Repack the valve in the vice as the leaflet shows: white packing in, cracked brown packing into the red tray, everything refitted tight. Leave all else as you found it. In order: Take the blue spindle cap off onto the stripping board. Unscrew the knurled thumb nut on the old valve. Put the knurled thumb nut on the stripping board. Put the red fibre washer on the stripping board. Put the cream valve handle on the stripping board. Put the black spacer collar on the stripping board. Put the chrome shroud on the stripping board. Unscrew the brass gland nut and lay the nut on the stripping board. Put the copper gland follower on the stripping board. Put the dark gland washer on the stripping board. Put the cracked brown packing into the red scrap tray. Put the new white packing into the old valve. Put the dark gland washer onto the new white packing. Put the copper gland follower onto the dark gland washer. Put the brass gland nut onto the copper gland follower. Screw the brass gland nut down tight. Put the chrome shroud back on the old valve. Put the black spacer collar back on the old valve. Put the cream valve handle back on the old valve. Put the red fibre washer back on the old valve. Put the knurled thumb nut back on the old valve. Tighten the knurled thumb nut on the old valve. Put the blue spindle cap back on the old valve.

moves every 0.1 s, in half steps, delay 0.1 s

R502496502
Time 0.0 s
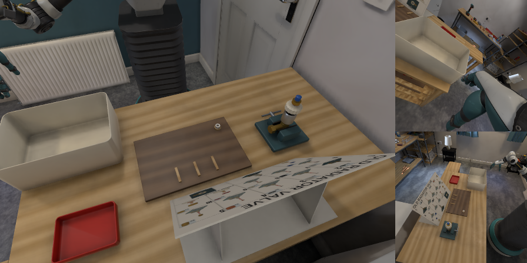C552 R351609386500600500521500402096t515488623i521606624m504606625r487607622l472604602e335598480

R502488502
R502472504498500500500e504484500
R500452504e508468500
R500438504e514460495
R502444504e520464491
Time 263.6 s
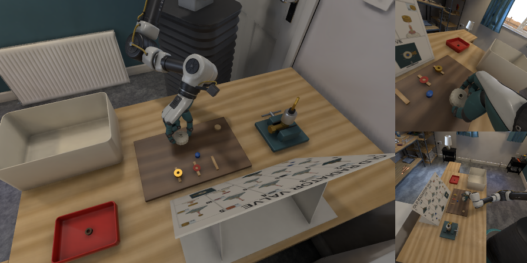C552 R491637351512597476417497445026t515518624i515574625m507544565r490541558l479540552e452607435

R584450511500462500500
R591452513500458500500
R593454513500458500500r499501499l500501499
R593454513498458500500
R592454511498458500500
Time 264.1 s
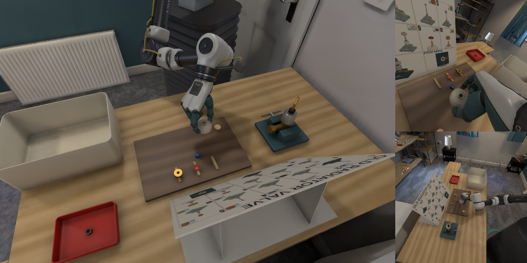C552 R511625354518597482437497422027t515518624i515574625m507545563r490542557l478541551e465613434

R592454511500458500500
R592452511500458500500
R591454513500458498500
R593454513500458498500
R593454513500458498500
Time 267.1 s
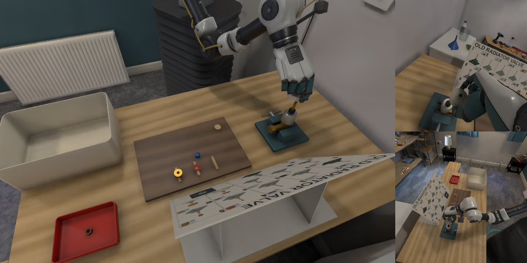C552 R575600362526597502521497402026t515518624i515574625m507545563r490542556l478542551e521605435

R508498506
R504500504
R502502502
R500504500
R500502500
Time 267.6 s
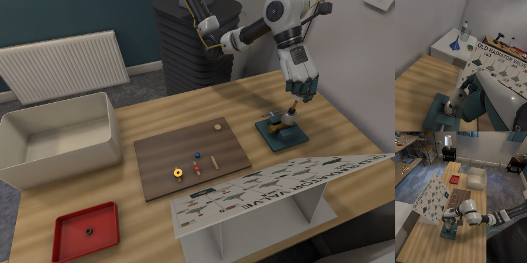C552 R578601362526597502521497402026t515518624i515574625m507545563r490542556l478542551e523605436

R498504502
R498506504
R498512504
R500522502
R500532502
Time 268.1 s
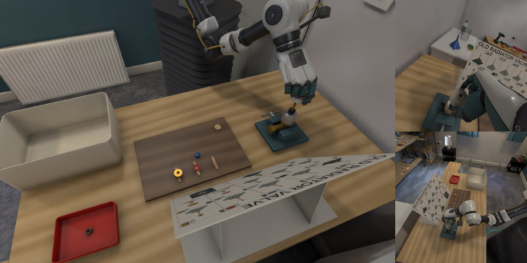C552 R578604362526597502521497402026t515518624i515574625m507545563r490542556l478542551e522606437

R500538504
R500538504
R500530504
R500520502
hold
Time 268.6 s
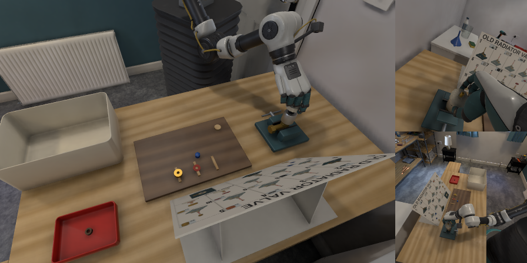C552 R578613362526597502521497402026t515518624i515574625m507545563r490542556l478542551e519609440

hold
hold
Rt502515498i501486498r500501500
Rt502511499i500492500
Rt501497502i500506502m500499503r500500501l500500501
Rt500486502i500522501m500499506r500499502l501499503
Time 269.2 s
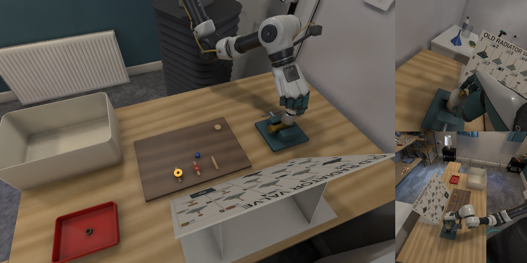C552 R578614362526597502521497402027t515518624i515575626m507545563r490543556l478542551e518610440

R500498502t499473499i500528498m500500506r500498506
Rt500477498m500500506r500497506l501498507
Rt500484497i501510497m500500506r500499507
hold
Ri500503499r500500502l500500502
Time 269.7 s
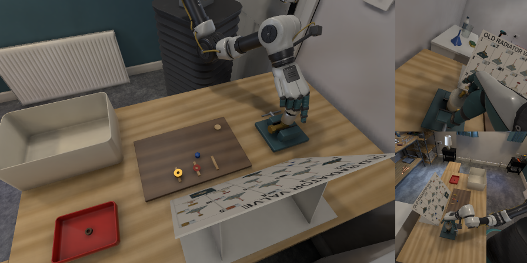C552 R578614362526597502521497402067t515491624i515603625m507544572r490540564l479539558e518610440

Rr500500501
hold
hold
R500482502t500512502i500493502
R500464504t500517500i500488502
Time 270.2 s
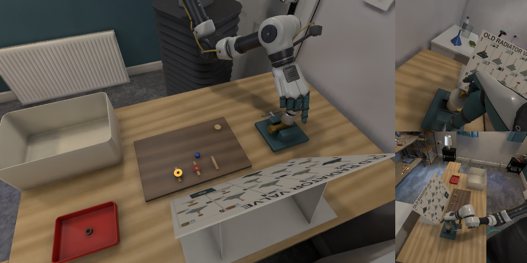C552 R578614362526597502521497402072t515488623i515606624m507544574r490540566l478539559e518610440

R500440502t500515498i500488501
R494432502t500510493i500489495
R472444489500508500500t500511486i500490490
R443474474500518500500t500510486i501488483
R419512463500528500500t501511489i501489487
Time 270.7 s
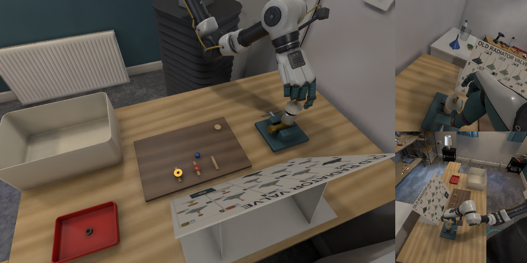C552 R576603361526597502519496402039t516510617i515586621m507544574r490540566l478539559e521606436

R410534459500532500500t501510495i501490493
R408546459500532500500t500504498i499501501
R408548457500534500500t500506499i500499499m500500499r500500499l500500499
R408548459500534500500t500501500i501496499m499500500r501500500l501500500
R408548457498534500500i500499498r500500501
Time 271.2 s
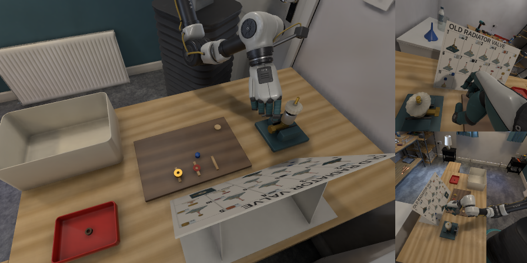C552 R555611351526596495494497400022t516523606i516576609m507544574r490540566l478539559e503610431

R408548457498532500500t501500500i500496500m500500501r500500501l500500501
R408548457500534500500t500501499i500497499m501500500r500500499l500500499
R408546459500534500500t500501500i500497500r500500499l500499500
R408548459500534502500t500502500i500498500l500500499
R408548457498534502500t500498501i500500501m499500500r500500501l500500501
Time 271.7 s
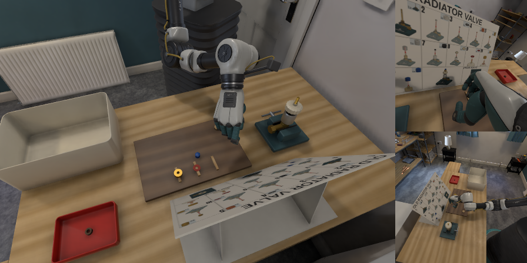C552 R532624339524596488465497406017t517525606i517570607m507544574r490540566l479539559e485611429

R410546457500534500500t500499500
R410546459500532500500t500499500
R419544463500530500500
R433546470498526502500
R453544480498518502500
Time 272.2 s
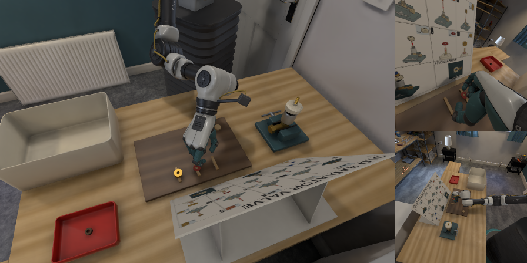C552 R510636329520597483441497419018t517524606i517570608m506544574r490540566l479539560e475608426

R476538491
R490526498
R498512502
hold
R500496504
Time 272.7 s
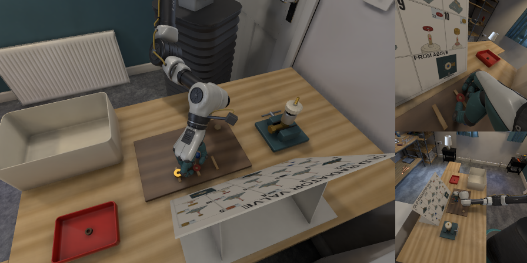C552 R503645325517597481435496424017t517524606i517570608m506544574r490540566l479539560e475608427

hold
hold
R498498502t501505500i501495500
R498502502
Ri500495500
Rt500502500i500495500
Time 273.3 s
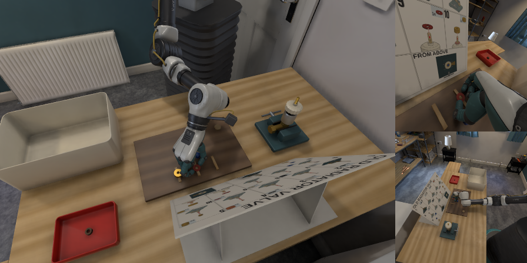C552 R503646325517597481435496424011t518528606i518566608m506544574r490540566l479539560e475609427

R500496504i501495500
Rt500502500i501494499
Rt500499500i500499499
Rt500501499i500498498r500500499l500500499
Rt500503498i500497498m501500497r500500497l501500497
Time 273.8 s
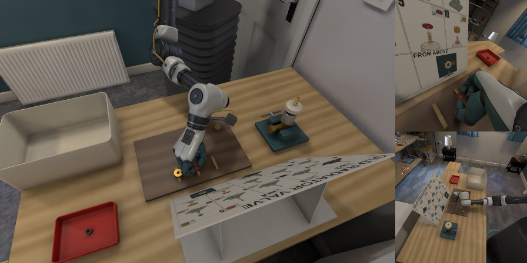C552 R503646326517597480435496424008t518529606i518561608m506544574r490540566l479539560e475609427

hold
Rt500504499i501495499m500500497r500500497l501500497
R500496502i501494498m500500497r500500497l500500497
R500496502t500504498m500500497r500500497
R500492502m500500497r500500497l500501498
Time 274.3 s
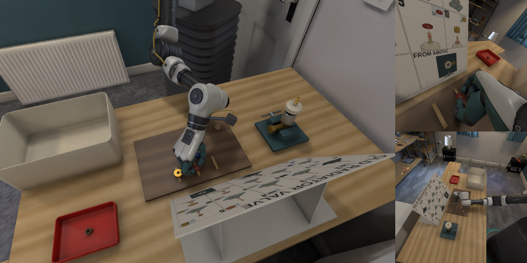C552 R503646326517597480435496424007t518530607i518562608m506544569r490540562l479539555e475609427

R500480502m500500497r500500497l501501498
R504464504
R520448513500494500500t499502499i501495498m500500497r500501498l500501498
R539444525500486500500t499500499i501496498m500501499
R563444536500476500500m500500501r499502500l500501500
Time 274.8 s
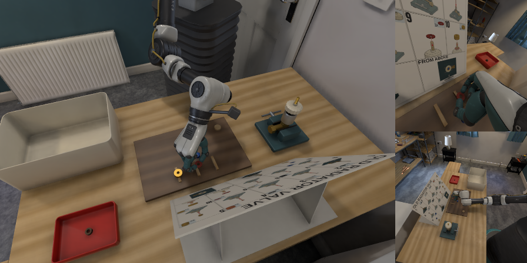C552 R506639327518597481437496423007t518531606i518562609m506544565r491540558l479541552e474608426

R582448543500468500500r499501501l500500502
R594446549500462498500m500500502r499501502
R596448551500460500500
R594448551500462500500r500500501
R594448551500462500500
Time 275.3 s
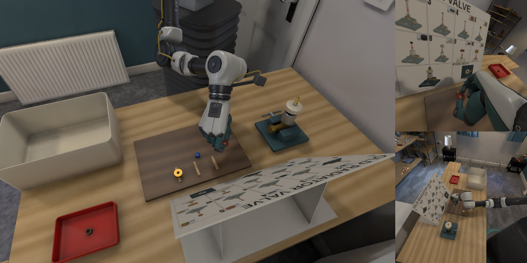C552 R526627337522597486461496408008t518530606i518562608m506544567r490542560l478541554e479610428

R594448551500462498500
R594448551500462500500
R596448551502462500500m500500501
R594448551502462500500
R592448549500462498500
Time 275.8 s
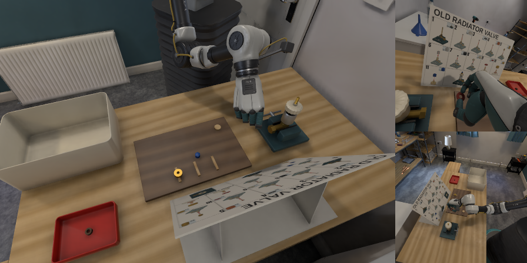C552 R550615349525597495492496400008t518530606i518562608m506544568r490542560l478541554e495612431

R588452547500464498500
R576458541500470500500
R563466536500476500500
R545480524500484500500
R529490517500490500500
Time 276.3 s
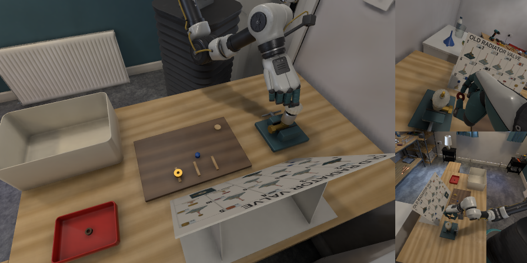C552 R569606359526597501518496402008t518530606i518562608m506544568r490542560l478541554e512609434

R512498510
hold
R500496504500500498500
hold
hold
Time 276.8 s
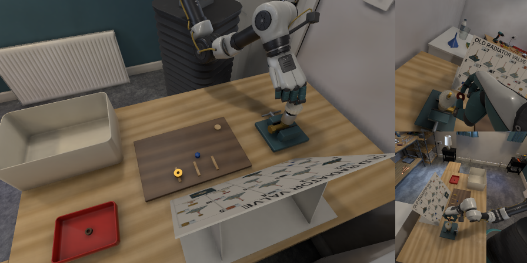C552 R571605361526596502521496402008t518530606i518562608m506544568r490542560l478541554e515608435

R510496506
R522498507
R530498509
R526498509
R520498509
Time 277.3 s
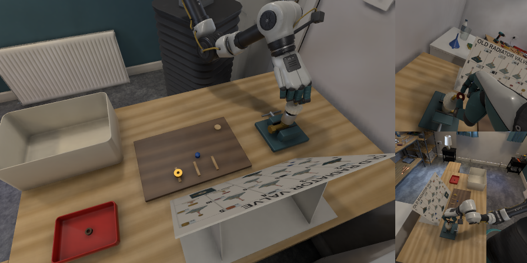C552 R576606361526596502521497402008t518530606i518562608m506544568r490542560l478541554e518607436

R512498506
R506500504
R502500502
R500502504
R500502502
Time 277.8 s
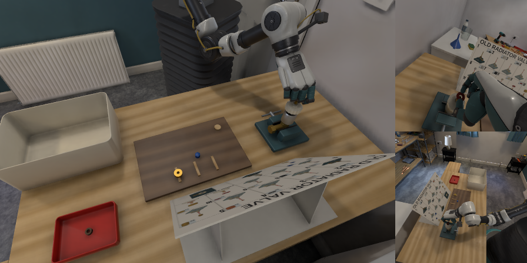C552 R578606362526596502521497402008t518530606i518562608m506544568r490542560l478541554e521607438

R500504502
R500506502
R498512502
R498520504
R500522502m500500499
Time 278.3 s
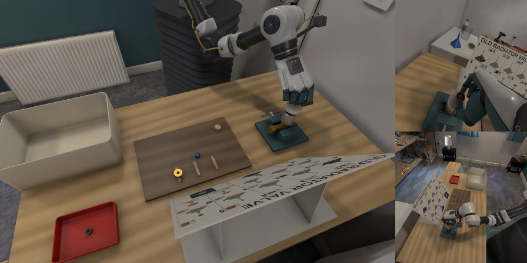C552 R578609362526596502521496402008t518530606i518561608m506544568r490542560l478541554e520608438

R500518504
R500510504
hold
R500498502m500500501
hold
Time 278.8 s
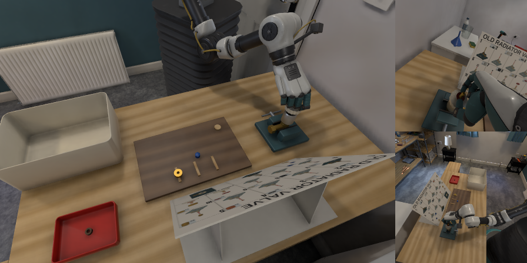C552 R578613362526596502521496402008t518530606i518561608m506544567r490542560l478541554e519610440

hold
R500496502500502500500t500501500i500498499
R500496502500504500500t500501500i500499500m500500499
R500496502500504500500t500498500i500502500
R500494504t500495501i500505500
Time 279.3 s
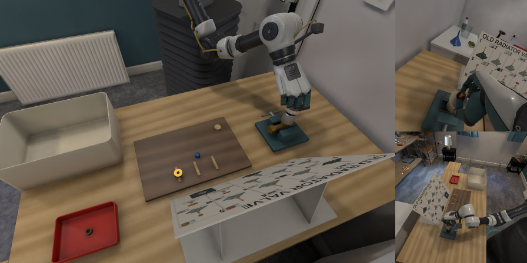C552 R578613362526596502519496402008t518530607i518562608m506544567r490542560l478541554e519609440

R500486504500502500500t499491500i499510500m500500502r500500502l500499501
R500472504t499495500i499508500m500499504l500500502
R498452502i499504499m500499505r500500503l500500503
R492440498m500500504
R463458485500506504500m500500503r500500502
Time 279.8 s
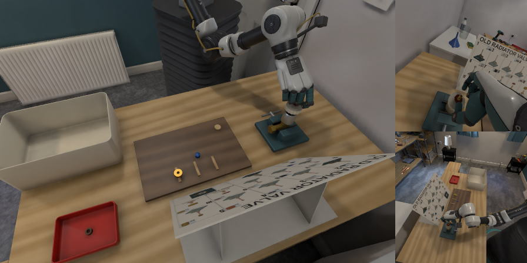C552 R578607362526596502518497402019t517523607i517571608m506543572r490541563l478540557e521608439

R433490470500510506500r500500502l500500501
R411518461500516508500
R402532457500518508500r500499501
R402536457500518508500r500499501l501499501
R404538457500516508500
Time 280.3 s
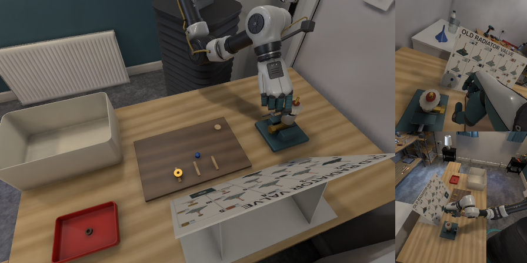C552 R559608353521598499507498400019t517523607i517571607m506543574r490541565l478540558e510608432

R404536457500518510500
R404538457500518510500l500499501
R404538457500518508500
R404538457500518508500
R402536457500518508500
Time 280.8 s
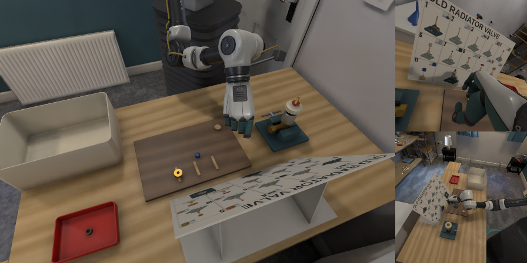C552 R536619342514599498493499400019t517523607i517571607m506543574r490540566l478539559e489609426

R404536457500518510500
R404538457500518510500
R404538457498518508500
R402538457498518508500
R404536459500518508500
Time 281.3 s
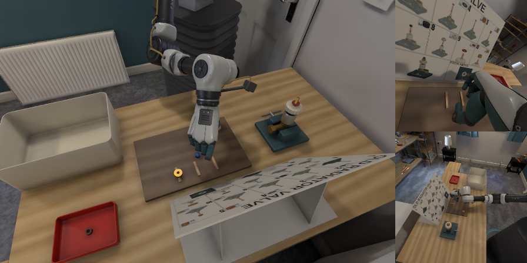C552 R512629331506600497478498402019t517523607i517571607m506543574r490540566l478539560e473605423

R408534459500516508500
R413536461500516508500
R431538470498512508500
R449540480498510506500
R474534491
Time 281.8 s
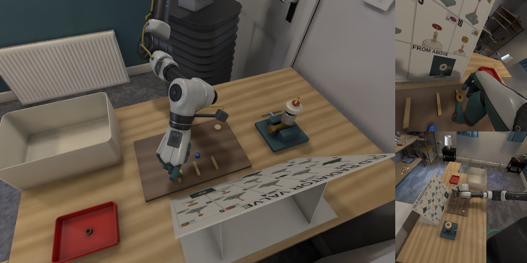C552 R491639321500600497466497406019t517523607i517571607m506543574r490540566l478539560e467601421

R488524498
R498512504500500500500
R500504504
hold
hold
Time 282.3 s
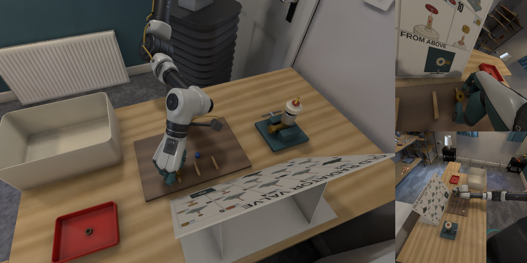C552 R488644321499600497464497407019t517523607i517571607m506543574r490540566l478539560e468602421

hold
hold
hold
R500494502
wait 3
R500498504t500505500i500495501
R502500504
Ri500495500
R500498504t500502500i501494500
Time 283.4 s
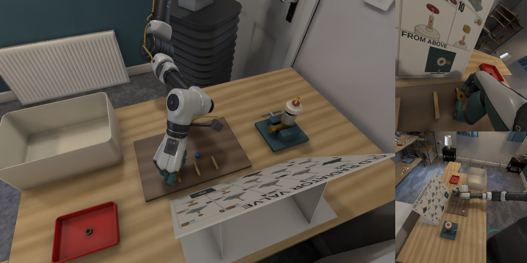C552 R489645321499600497464497407013t517527607i517567608m506543574r490540566l478539560e468602421

Rt500502500i501494500
Rt500498499i500499499
Rt500501499i500498498m500500499r500500499l501501499
Rt501505498i501495497m500500497r500500497l501501497
R500496502t501507498i501494497
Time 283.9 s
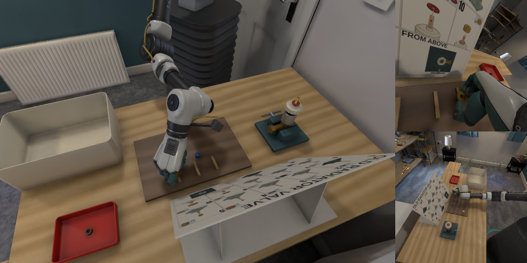C552 R489645321499600497464497407011t517527606i518563608m506543573r490540565l479539559e468602421

Rm500500497r500500497l501500497
Rt500508497i501492497m500500497r500500497
Rm500500497l500500498
R500494502t500507497m500500497r500500497l500500498
R500492502
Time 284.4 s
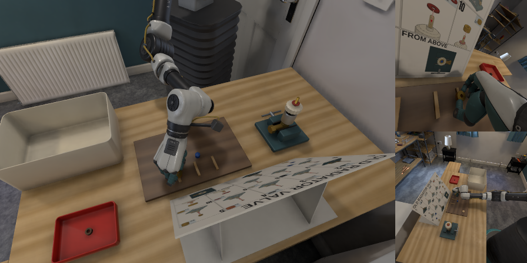C552 R489645321499600497465497407009t518529606i518564608m507543568r490540561l479540555e468602421

R500478504i502491496m500500497r500501497l500501498
R504462506
R520448513500496500500
R543446524500492500500m500501498r500501498l500501498
R569448538500486500500
